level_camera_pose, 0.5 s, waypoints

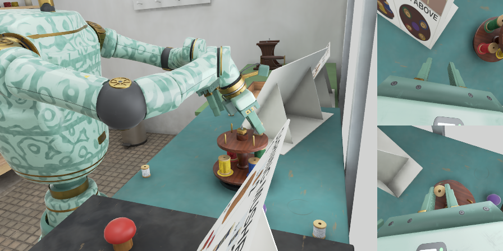R 154 325 764, 46 88 9, 18 1 -98, 24. L 69 340 969, 31 94 -12, -36 0 -93, 40. Base. Camera 472, -3 37 93, 100 9 0
R539581441546588509518501402024 L517585492531594488464500407040 B500500500

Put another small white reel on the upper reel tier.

R539579441546588509518501402052
